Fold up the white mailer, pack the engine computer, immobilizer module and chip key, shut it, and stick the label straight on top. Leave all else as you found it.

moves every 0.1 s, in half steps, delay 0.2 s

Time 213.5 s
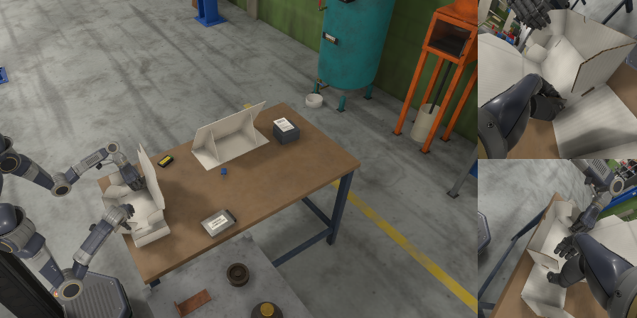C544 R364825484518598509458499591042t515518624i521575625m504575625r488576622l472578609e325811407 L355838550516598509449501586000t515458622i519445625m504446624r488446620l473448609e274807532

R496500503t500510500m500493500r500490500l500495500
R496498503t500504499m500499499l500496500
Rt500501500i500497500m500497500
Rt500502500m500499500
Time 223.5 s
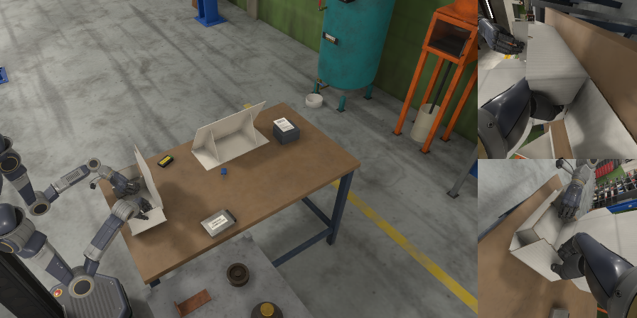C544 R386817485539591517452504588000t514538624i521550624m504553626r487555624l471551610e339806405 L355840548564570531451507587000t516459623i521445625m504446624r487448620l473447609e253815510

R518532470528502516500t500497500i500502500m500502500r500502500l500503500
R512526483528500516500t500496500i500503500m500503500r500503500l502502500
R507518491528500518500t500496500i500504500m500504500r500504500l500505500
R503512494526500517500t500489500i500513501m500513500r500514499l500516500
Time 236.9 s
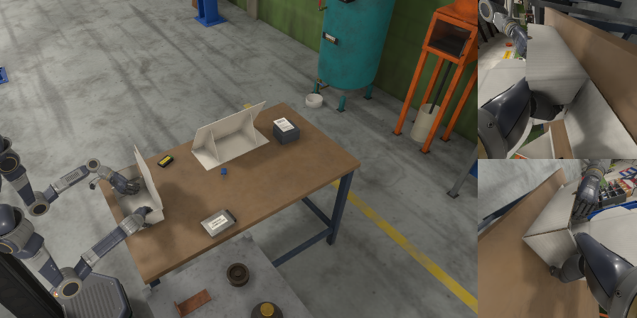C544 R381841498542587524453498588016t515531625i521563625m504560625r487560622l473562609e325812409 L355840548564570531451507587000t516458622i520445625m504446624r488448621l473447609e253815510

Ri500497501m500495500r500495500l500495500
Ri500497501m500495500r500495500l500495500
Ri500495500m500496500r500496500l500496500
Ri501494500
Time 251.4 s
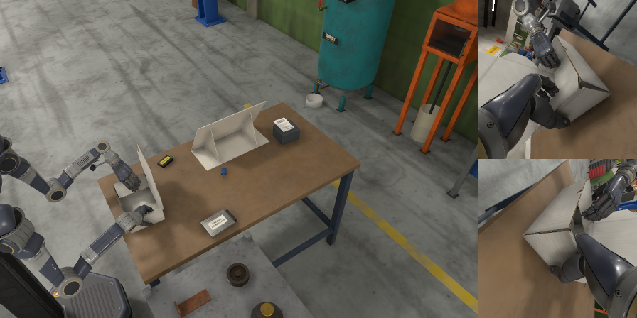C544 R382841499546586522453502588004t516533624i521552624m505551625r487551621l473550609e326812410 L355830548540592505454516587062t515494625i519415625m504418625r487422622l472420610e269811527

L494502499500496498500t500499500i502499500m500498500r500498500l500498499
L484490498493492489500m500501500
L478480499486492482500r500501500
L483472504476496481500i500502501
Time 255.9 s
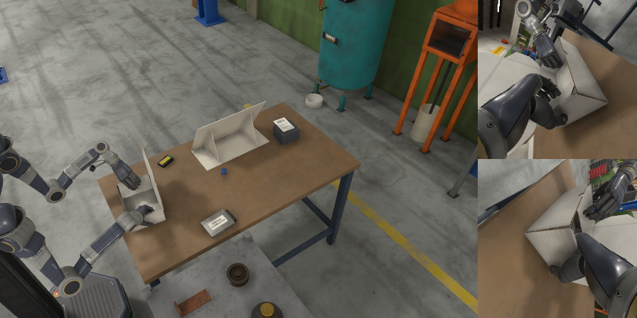C544 R383841499547586522453503588004t517533624i521552625m505551625r488550620l472548608e326811410 L355830547541591506453515587042t514483624i520427625m504426625r488428622l472426609e268811526

L505522505505500513500t502487498i500505499m500504499r500503500l501503500
L502516504t502486498i500505499m500504500r500503500l500503500
Rl501498500 L500510502t502486498i500505499m500504500r500503500l500503500
L500506498500500500500t502486497i500505499m500504499l500503500
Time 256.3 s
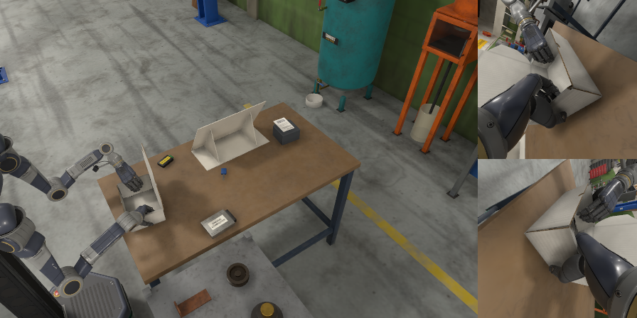C544 R383841499547586522453503588004t517533624i521552625m505551625r488550620l472548608e326811410 L356834549533594511452507588031t515477624i520432624m504430624r488432622l473429609e270810527

L500504496t502486497i500507499m500504499r500503500l500503500
Lt502485496i500508498l500503500
Lt502483496i500508498m500503500r500502500
Lt502482496i500509498m500503500
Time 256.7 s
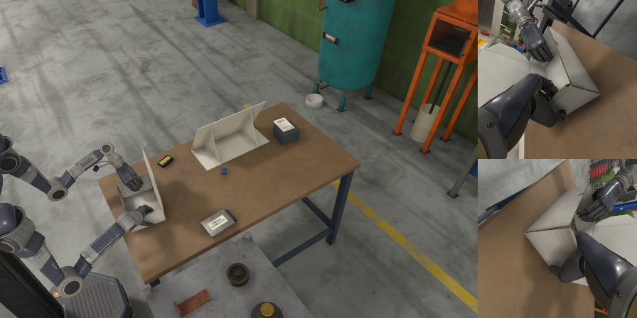C544 R383841499547586522453503588004t517533624i521552625m505550625r488550620l473548609e326811410 L355835549533594512452506588026t514475623i521434624m504434624r488435622l472433609e270810527

Lt502485497i500505499r500501500l500501500
Lt502488498i500503500m500501500
L500504496t502486496i500506498m500502499
L502508500t503477493i499511497m500504498
L502514504t503476493m500505498
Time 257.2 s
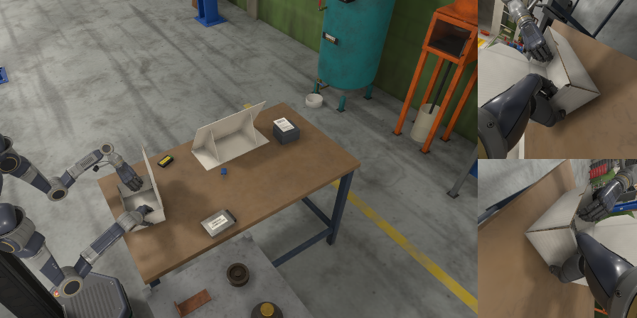C544 R383841499547586522453503588004t517533624i521552625m505550625r488550620l472548609e326811410 L355835549533594512452506588025t514474624i521434625m504435625r488436622l472435609e270810527

Rt499529487l502498499 L499518506t503476492i499513496m500507498r500505498l500502500
L497520506t504477493i500514496
L497522506m500508498r500506498
L498520504t505478493i500514496m500508498
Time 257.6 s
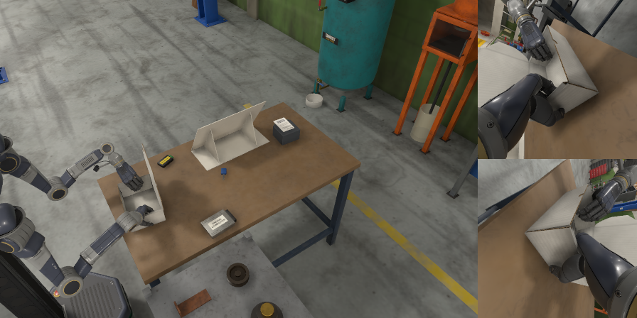C544 R383841499547586522453503588004t516533624i521552625m505551625r488550620l473548609e326811410 L355836551533594512452506588017t513468622i520436624m504436624r487437621l472436609e270810528

Lt505478492i499513495m501508497r501505499l500502500
L498516500t506477491i499513495m501508497l500503500
Lt506476491i499514495m501508497r501505498
L498516498t506476490m500509497r500506498l501503499
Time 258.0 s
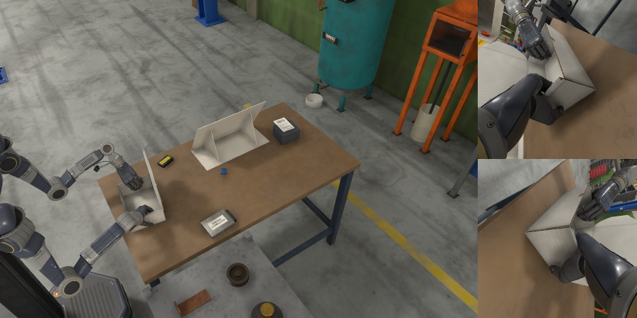C544 R383841499547586522453503588004t516533624i521552625m505551625r488550620l473548609e326811410 L355837552534593512453506588009t513465622i521441624m504439623r488439621l472438609e270810528

L500524498t506475490
L500530500t507474489i500514495
L500528498t506472487i500512495m500505498r501502500
Lt506472486l500501500
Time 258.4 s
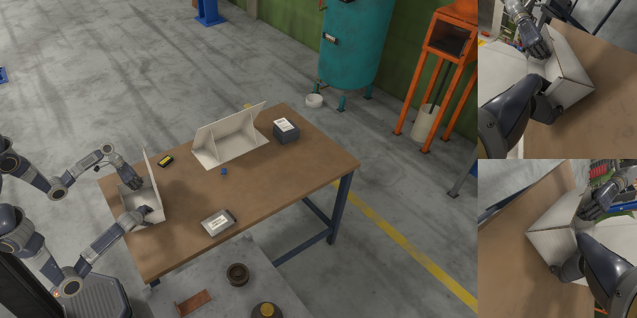C544 R383841499547586522453503588004t516533624i521552625m505551625r488550620l473548609e326811410 L355838552534593512453506588004t513463621i520445623m504443623r487441620l472440609e270810528

Lt506471486i500511495m500505499r500502500
Lt506471485m500505498r500503499
Li499512494
hold
L500524496496502500500t506474488i499510496m501505499
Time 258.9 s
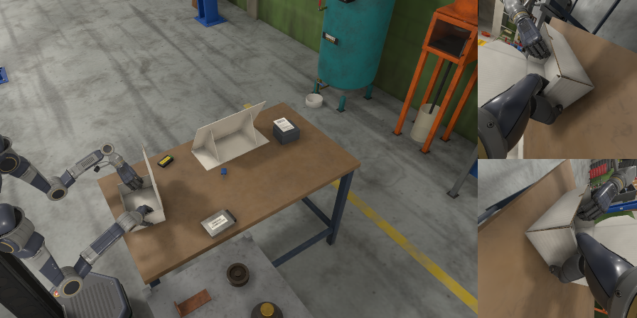C544 R383841499547586522453503588004t516533624i521552625m505551625r488550620l473548609e326811410 L355838552534593512453506588003t513462621i521445623m504442623r488440621l472439609e270810528

L506526501495508491500t505482493i500506498m501503500r500502500
L510530503496512481500t504487496i500503499m500501500r500501500
L513532508495514475500t503491498i500502500m499500500
L513526508495514477500t503494498i500501500m500499500l500501500
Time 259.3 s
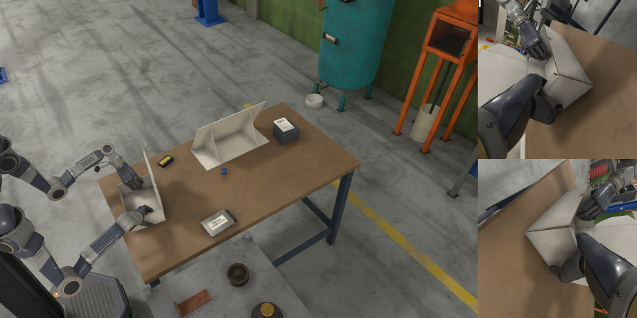C544 R383841499547586522453503588004t516533624i521552625m505551625r488550620l473548609e326811410 L356839553542590509458511590004t514462621i520443623m504442624r488440621l472439609e269810528

L509530505498508486500t502494499i500500501
L504540502t500494499i500499501
L502542504t499494499i500499500m500499501
Rt499528488r501498499l501498499 Lt500496499
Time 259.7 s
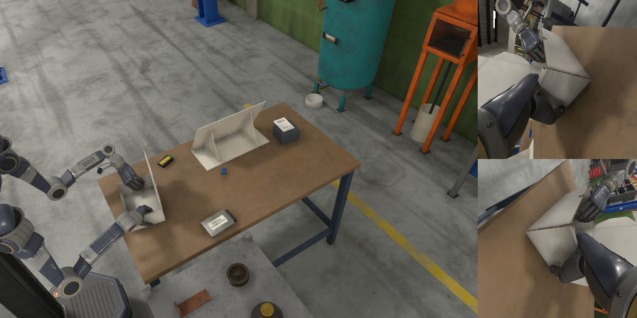C544 R382840499547586522453503588004t517533624i521553625m505551625r488550620l473548609e326811410 L358840553551586506464515592009t516466623i520442624m504441624r488441621l472440609e270810528

Lt501499500m500500499
Lt501501499m500500499r500499500l500499500
Lt501502500i500498501m500498500r500497500l500497500
L500536504i500498500
L502532504499504494500t501500500
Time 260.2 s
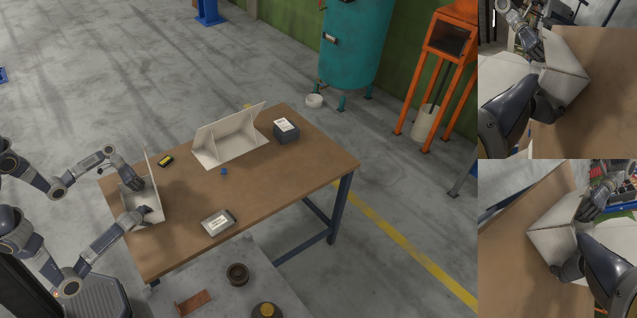C544 R382840499547586522453503588004t517533624i521553625m505551625r488550620l473548609e326811410 L358840553550586505464515592012t516468623i520442624m504440623r488440621l472439609e270809529

L502530504
L502534504
L499540506
L499542506
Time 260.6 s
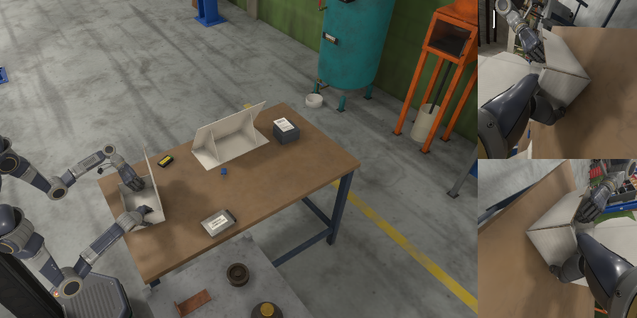C544 R382840499547586522453503588004t517533624i521553625m505551625r488550620l473548609e326811410 L358840553550586505465515592015t516469623i520440624m504438624r488438621l472437609e270809529

hold
hold
R504492500t499520493i500496499m500491495r500499500 L499518506t500504500i500493501m500494500r500492500l500493500
R507482495t500506499i500499500m500497499l500499500 L499498506t500508501i500491502m500492501r500491500l500490500
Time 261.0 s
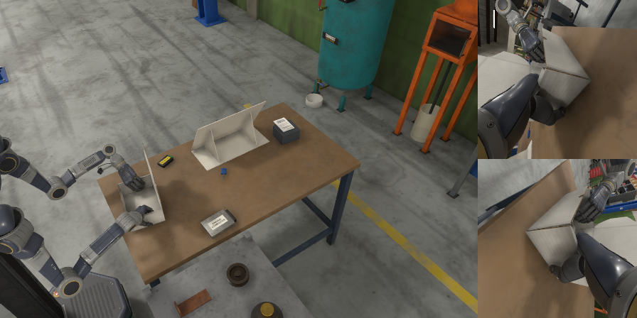C544 R382840499547586522453503588004t517533624i521553625m505551625r488550620l473548609e326811410 L358840553550587505464515592015t516469623i520440624m504438624r488438621l472437609e270809529

R507480495t500499500i500501500m500501500r500501500l500501500 L501490506t499507501i500492501m500493501l500491500
R503474494504504500500t500498500i500502500m500502500r500502499l500502500 L498480502499500494500i501495501m500496501r500497501
R495450491505514507500t499497499i500503499m500503499r500504500l499505501 L492452497496488500500
R489426491506524513500t499497500i500505500m500505500r500505500l499505500 L487426494493478505500t499501500i500499500m500499500
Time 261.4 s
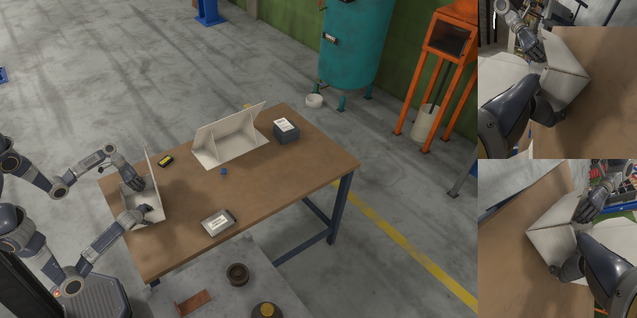C544 R383837499547586522454503589008t517531624i521554625m506553626r488552620l473550609e326811410 L359838554550586505465516592032t516477624i521429625m504430625r488429621l472426609e270810529

R487418488508530515500t499488500i500515501m500513500r500516501l499524500 L485418494493472509500
R483420488508530515500t499488500i500514501m499514500l500523499 L482422498493472511500
R484422484508530515500t499492500m499512500r500511501l501515498 L480422498493472511500
R484422482508530515500t499501500r499505501 L478420497495472511500i500501500
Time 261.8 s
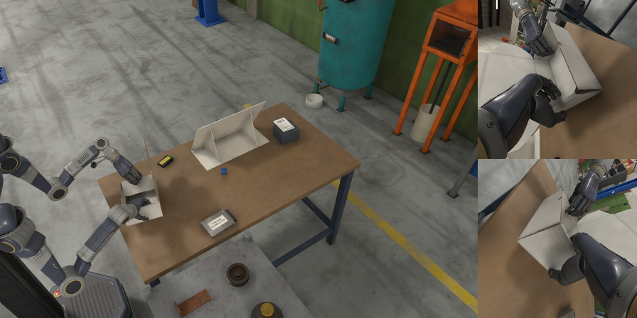C544 R380820496541589517473494596031t516520624i521567626m506565625r488566621l472572610e327811410 L355822553543590509447517583034t515477624i521428626m504429625r488429622l472426609e270810528

R482422480508530517500t500505500m499503500r499503500l500499500 L476420497495472511500
R482428482506528515500i500501500 L476428497493474511500
R489456489503518508500r500501500 L486456498495484507500
Rl500499500 L494486499
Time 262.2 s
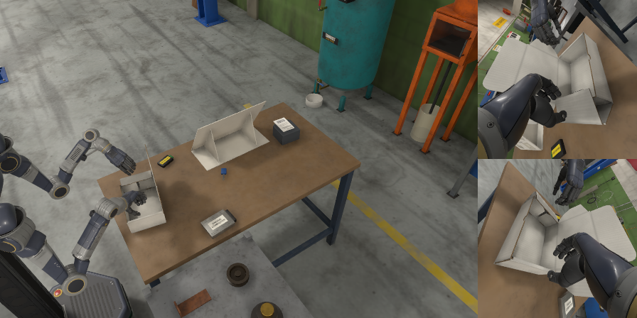C544 R377803492534593515496486599034t515522624i521571626m504571625r487571621l473575609e332810412 L350805553533593513429515569034t515477624i521429626m504429625r488429622l472426609e272808530

R498500500 L498498500500498500500
R498500500
hold
hold
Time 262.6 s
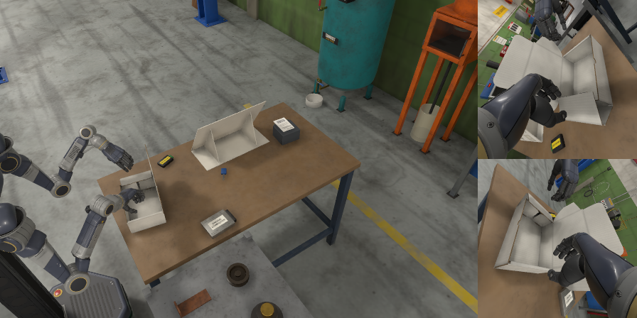C544 R376802492533593514499486599034t515522624i521571626m504571625r487572622l473574609e333809412 L349803553531594514427515567034t515477624i521429626m504429625r488429622l472426609e273808531

hold
L498500502
L498498502
hold
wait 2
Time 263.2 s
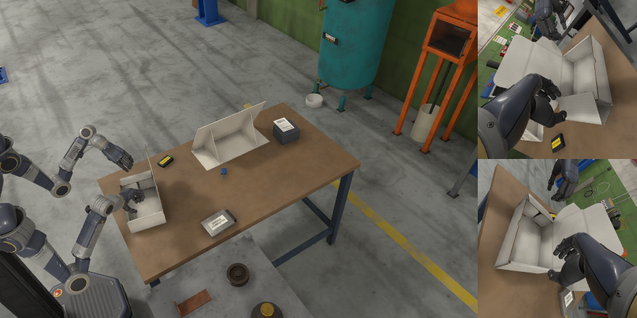C544 R376802492533593514499486599034t515522624i521571626m504571625r487572622l473574609e333809412 L349803553532594514427515567034t515477624i521429626m504429625r488429622l472426609e273808531

R506514503495488491500t500502500i500497499r500498500l500498500 L503498508493512491500t500509500i500491500m500491500r500491500l500492500
R513530508490476483500t500511498i500493498m500497499 L509498521486524482500t500517500i500483500m500483500r500486500l500483499
R515538512488472480500t500503500i500497500m500499500 L513498528484528480500t500524501i500477500m500479501r500478500l500479497
R515540510488472480500t501511497i500494499m500496499 L511498528484528480500t500525499i500475499m500475500r500477500l500480493
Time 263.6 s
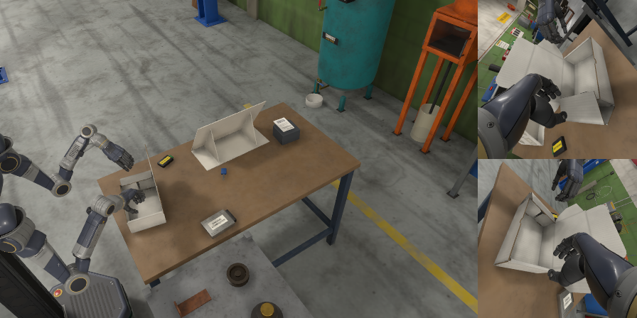C544 R378805492538592513490490599029t515526624i521568625m504571625r487570622l473573609e333809411 L351803555538592506435523572051t515486624i521420626m504420625r488420622l472417609e274807533

R513548508490476483500t500495501i500503501m500500501 L509500525484528480500t500518498i500483498m500481499r500483499l500487494
R511562505492482485500e483506490 L507502525482526480500m500489499r500490499
R511582505497490492500t499493502 L505510525482524482500r500494500l500498499
R510594503 L505520527480522481500l500499500
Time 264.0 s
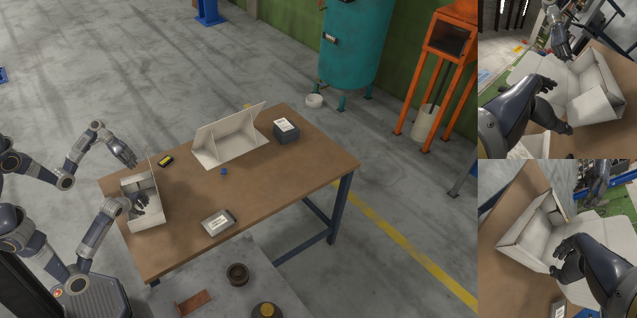C544 R382816495547587514471501596027t516527624i521568625m504569625r487570622l473572609e331810410 L354803561551585485455541580096t515511623i521398625m504394625r488397622l472396602e277803539

R506592503500500500500 L501542524474512483500r500499500
R504578500 L500564520467504486500
R500560498 L499582508465500488500
R498544498 L500584500469498488500
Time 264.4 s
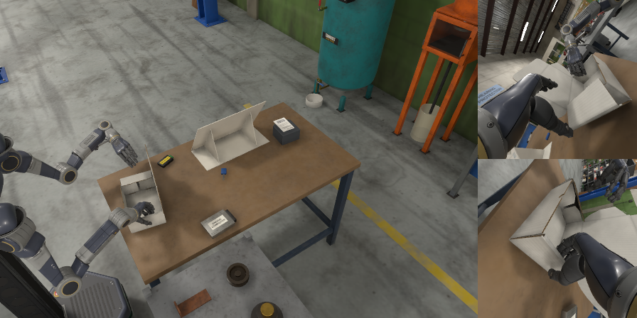C544 R384835496548587514470501595030t515524624i521569625m504570626r487570622l473572609e322812410 L355811565558573463470561573096t515512623i521399626m504394625r487393622l472397603e279800544

R498524498 L498556496483498492500
L498518496494500497500
hold
Rt500505500i500497500m500495500r500496500l500496500
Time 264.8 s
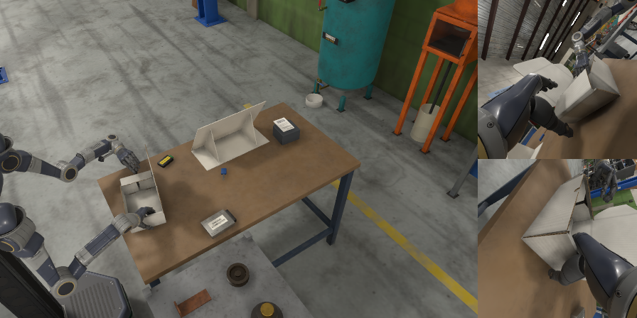C544 R384841496548586515470501595030t515524624i521568625m504570626r487570622l473572609e319813410 L355823565563562453474574563096t515512623i521399626m504394625r487393622l473397603e279799545

Rt500506500i500496500m500494500r500495500l500495500
Rm500494500r500495500l500495500
Rt500504500i501495500m500496500r500495500l500495500
Ri501495500
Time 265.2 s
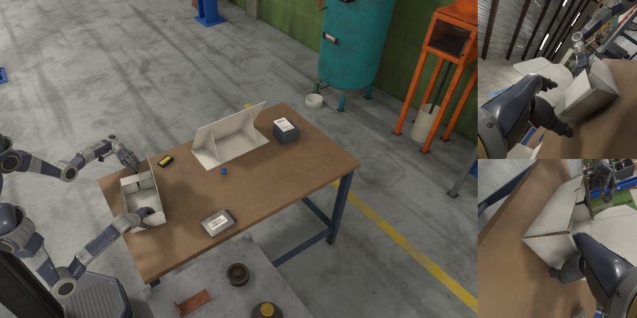C544 R383841496548587515470500595021t515529624i520567625m504564626r487565622l473568609e319813410 L355823565562562453474573563096t515512623i521399626m504394625r487393622l473397603e279799545

Ri501495500
Rt501509497i500494498m500497498r500496500l500496500
Rt502519494i500490497m500495498
Rt502524490i500487495m500494497
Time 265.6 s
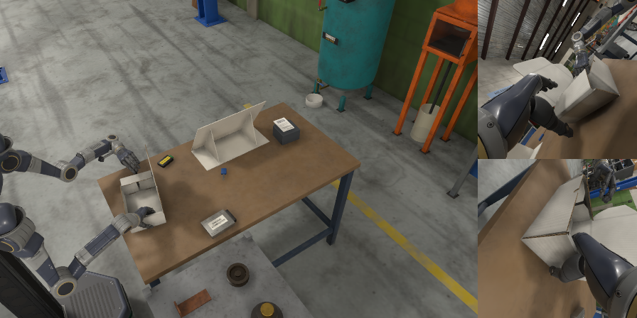C544 R383840496548586515470500595017t515532624i521566626m504561625r487561622l473563609e319813410 L355823565562563453474573563096t515512623i521399626m504394625r487393622l473397603e279799545

Rt502523490i500489496m500495498
Rt502521491i500493498m500493498r501495498l500498500
Rr501494498
Rt503521491i500493498m501492497
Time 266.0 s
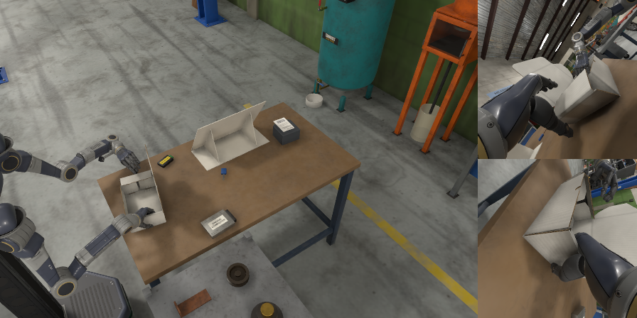C544 R384841495548587514470501596005t515538622i521558623m504559624r487559622l473560609e319813410 L355823565562563453474573563096t515512623i521399626m504394625r487393622l473397603e279799545

Rt503522491i500493498l500498500
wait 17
L500498496
Rm500492497l501498499 L504496486496500500500
L505492474492500497500
L508480469491500495500
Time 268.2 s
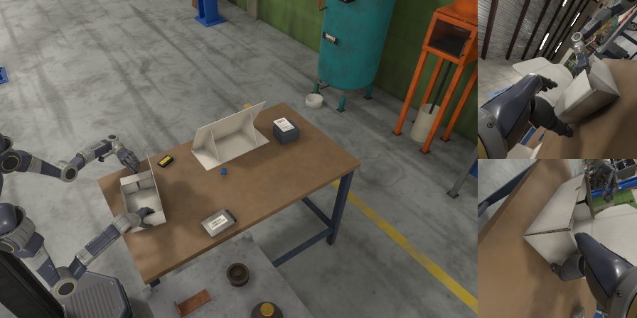C544 R384841496548587514470501595004t516538623i521557624m504558624r488558622l473559609e319813410 L355822564562562453474573563096t515512623i521398625m504394625r487393622l473397603e279799545

L510468467491500495500
Rt503523490i500494498l501500500 L513466461490500497500
L516470456
L516480454496500500500
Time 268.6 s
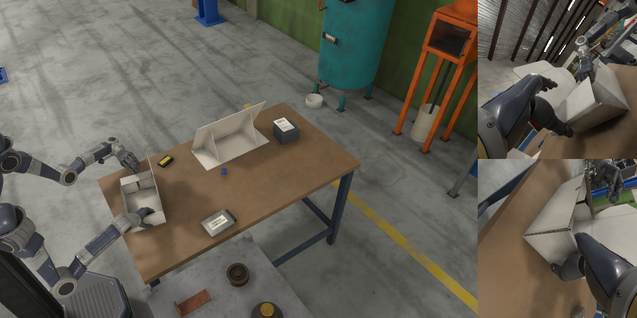C544 R384841496548587514470501595004t516538623i521557623m504557624r488558622l473558609e319813410 L357818558564557449476578557096t515512623i521398625m504394625r487393622l473397603e279802539

L516490456
L510498465t501499500
L507504479500500498500t501494502i500502500m500504500r500504500l500504502
Rl499500500 L501508492i500510500m500512500r500512500l500510505
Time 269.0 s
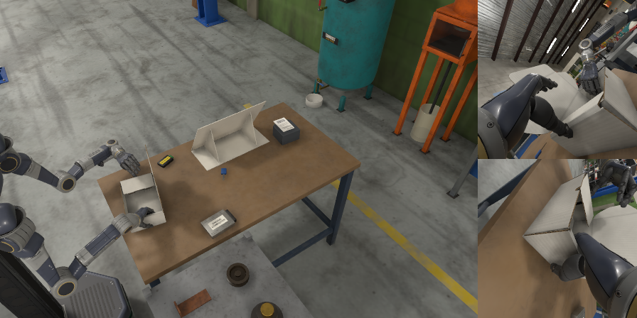C544 R384841496548587514470501595004t516538623i521557624m504558624r488558622l474559609e319813410 L361814548564556448476580555096t514513623i521398625m504394625r487393622l473397603e278805533

L498512500500500500500m500512500r500512500l500510505
L496516503502500502500t501497501i500506499m500512500r500511500l500511503
L496516503508500503500t501499500i500508499m500512500r500512500l500511502
L498516504514500504500t501500500i500510500m500512500r500512500l500506500
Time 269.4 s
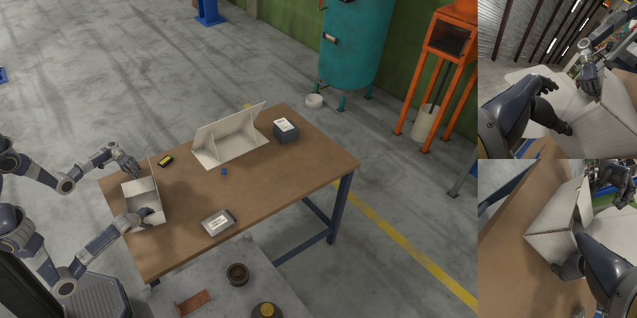C544 R384841496548587514470501595004t516538623i521557624m504558624r488558622l473559609e319813410 L361816547564556448476579556086t514508624i521408626m504405625r488406622l473408608e278806532

L498518502519500506500i500510500m500511500r500510500l499504500
L498514500525500509500t501493502i500498500m500498500r500502500l499499500
L500510496529500512500t501490502i500497500m500496500l500498500
L501506494529500512500t501488502i501500500m500499500r500501500l500501500
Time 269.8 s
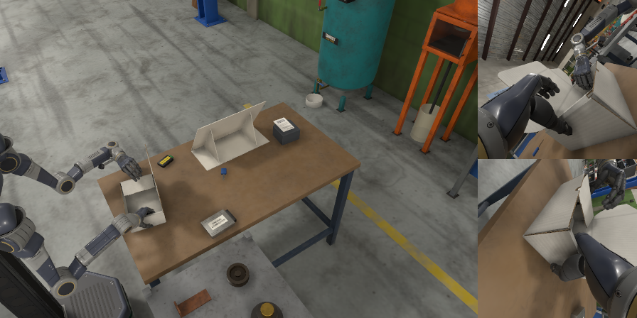C544 R384841496548587514470501595004t516538623i521557624m504558624r488558622l473559609e319813410 L361820549562565455473571565074t514509624i520419626m504420625r488419622l472417609e277806533

L501504492529500512500i500503500l500503500
L501506490531500512500t501494500
L503508490531500510500
L503510488531500512500t501496500i500502500m500501500r500501500l500501500
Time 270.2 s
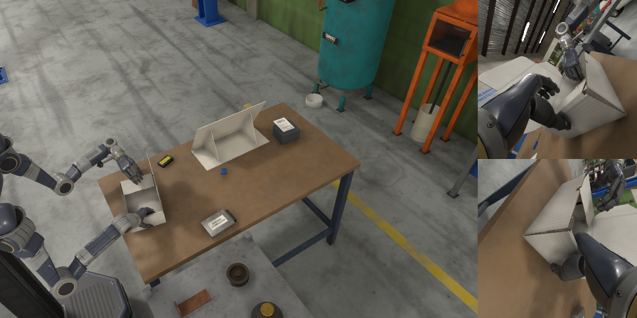C544 R384841495548587514470501595004t516538623i521557624m504557624r488558622l473559609e319813410 L361822548555578471467552579066t515498626i521418626m504417625r488420622l472418609e276807531

Rt504522490i500495498m501491496l500499500 L501514488533500512500t500494500i500503500m500502500r500502500
L503520492531500512500t500493500i500504500m500503500l500502500
L504524497525500513500t501491499i500504499m500504499r500503500l500502500
L506526499518502514500t501491499i500505499m500505499r500503500l500503500
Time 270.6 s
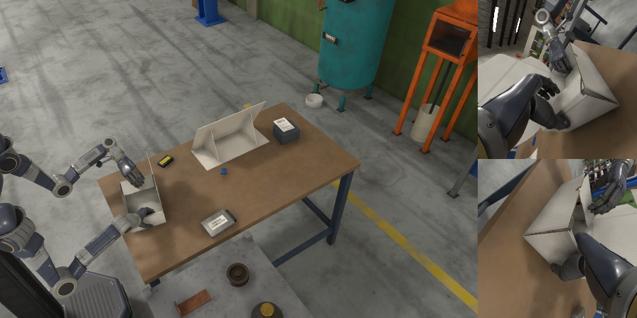C544 R384841496548587514470501595004t516538623i521557623m505557624r488558622l473559609e319813410 L361826547548587492464528589060t514495626i521420626m504419625r488421622l472419609e275808529

L506526501514502516500t501489499i500507499m500506499r500505500l500505500
L505526505512500516500t501487499i500510499m500508500r500507500l500508500
L505522509511500511500t501486498i500510499m500508500r500508500l500508500
L503520510505502507500t501485498i500510499m500509500r500508500l500508500
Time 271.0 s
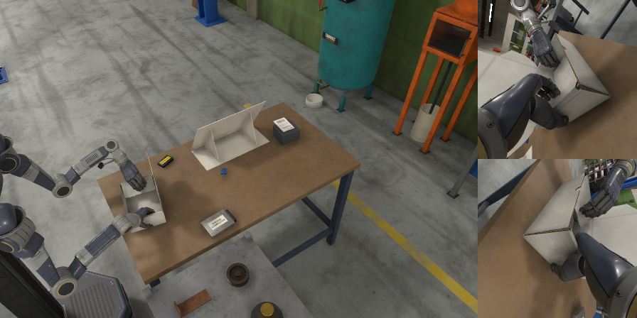C544 R384841496548586514470501595004t516538623i521557623m505557624r488558622l473559609e319813410 L362832548538592504462512592044t515486625i521427625m504426624r488426622l473424609e277807531

L501520508502500502500t501486497i500510498m500508499r500508500l500507500
L499520508t501486497i500510498m500508499r500507500l500507500
L495520505500500500500t501486497i500509499m500507499r500506500l500506500
L496520503t501487497i500507499m500506499r500505500l500505500
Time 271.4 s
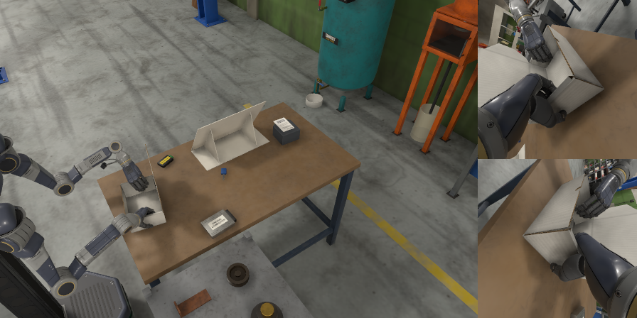C544 R384841495548586514470501595004t516538623i521557623m505557624r488558622l473559609e319813410 L363836550534594507462506592021t515474623i521439623m504437624r488437622l473434609e278806532

L498518500t502487497i500507499m500506499r500505500l500505500
Lt502486496i500508498m500506499r500505500l500505500
Lt502490498i500505499m500504500r500504500l500504500
Lt502495499i499502500r500504499l500504500
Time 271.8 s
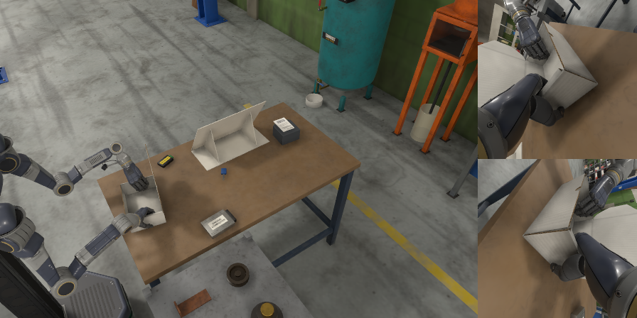C544 R384841495548586514470501595004t516538623i521557623m505557624r488558622l473559609e319813410 L362840552534594508462506592006t514467622i521446623m504444623r488443622l473441609e277806532

Rm500491495l501499500 Lt502499501i499500501m500500501
Lt502497499l500501500
L498504504501500492500t503483494i500507497m500504498r501503498l501501499
L495502509504500486500t503476491i500511495m500506497r501504498l501502499
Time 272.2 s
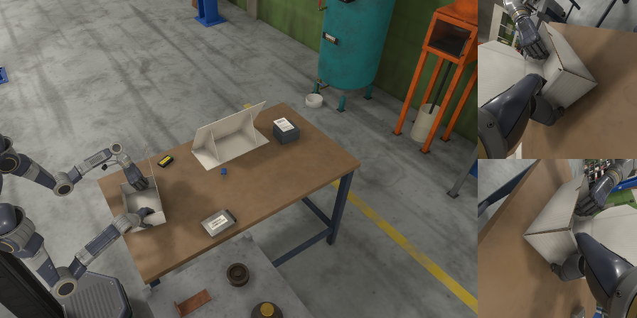C544 R384841495548586514470501595004t516538623i521557623m505557624r488558622l473559609e319813410 L362840551534594508462506592008t515469623i520447624m504446624r487446622l472445610e277806532

L495500509503498490500t503475490i499514494m501509497r501505498
Lt503476490m501509497
L497498506500498498500t503474489i500516493m501511496
Lt504473489i502517493m500511495r501507497l501504499
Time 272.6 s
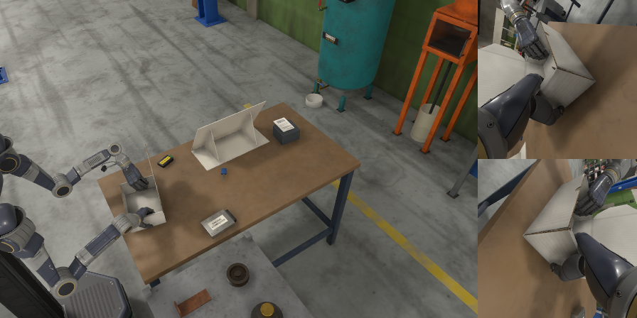C544 R384841496548587514470501595004t516538623i521557623m505558624r488558622l474559609e319813410 L362840552539591509463507593004t515466622i519448624m505446624r488445622l472444609e275807530

Lt505471488i503518493m500512495
Lt505470487i503518492
Lt505469486i502519491m501512494
Lt505468485l502504499
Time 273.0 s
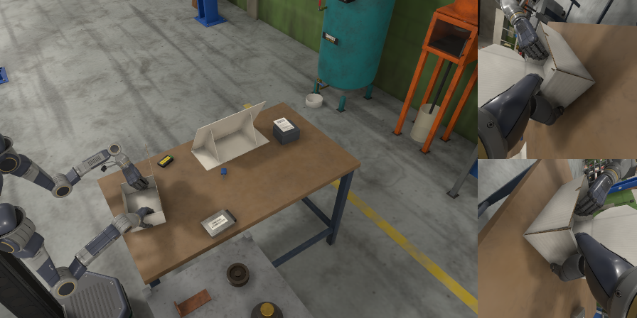C544 R384841496548587514470501595004t516538623i521557623m505558624r488558622l474559609e319813410 L362840552540591509464507593003t514466623i518448624m504447625r488446622l471445610e275807530

Lt505467484i500520490m501513493
L497504508497500492500
L497510510494506483500t505466483r500506497
L497512512492508481500
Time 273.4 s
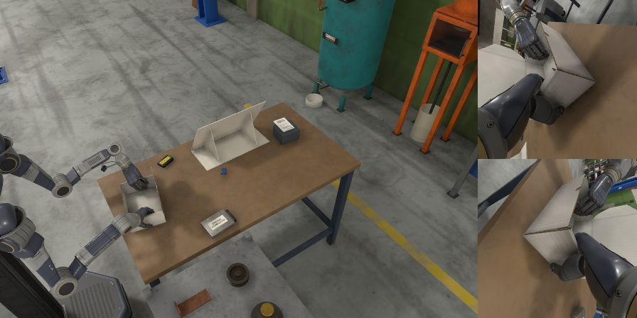C544 R384841496548587514470501595004t516538623i521557623m505558624r488558622l474559609e319813410 L362840552540591509464507593003t515466623i520449625m501448625r488446622l472445610e275807530

L497518512492506481500
L499526510494502487500
L499536510
Rt503521491i499495499m500490495r500495498l500498499 L497538510t505465482m504511494
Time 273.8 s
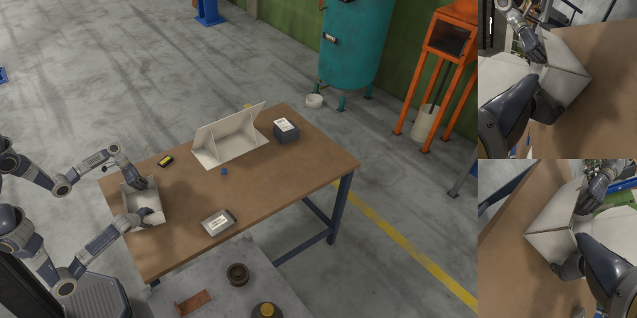C544 R383841495548587514470501595004t517539623i521558624m505558624r488558622l474559609e320813410 L362840552550586502471515595003t515466623i520449625m501448625r487447622l472445610e275807531

hold
Ri499494498m500489495
hold
hold
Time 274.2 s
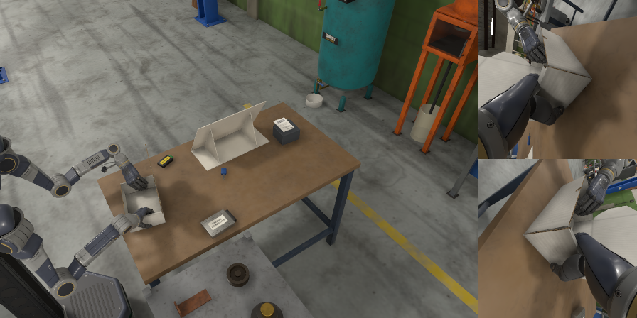C544 R383841495548587514470501595004t516539623i520558624m505558624r487558622l473558609e320813410 L362840552550587503470514594003t515466622i520449625m505448625r487446622l472445610e275807531

Lt504472488i499516492m499510495r501505498l501504499
Lt503478492i500512494m499508496r501504498
Lt502482494i499510496m500507497r501503499
Lt502485496i497508497m501506497
Lt501487496i498507497
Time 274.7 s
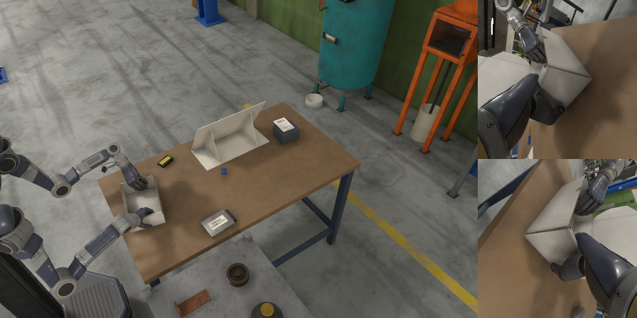C544 R383841495548587514470501595004t516539623i520558624m505558624r487558622l473558609e320813410 L362840552550587503470514594003t515466623i523449625m504447626r487446622l472444610e275807531

Lt501488497i499507497m500505497r500503499
Lt501489497i499506497
Lt501490498i499506498m500505498r500502499
L497536510i500505498m501504498
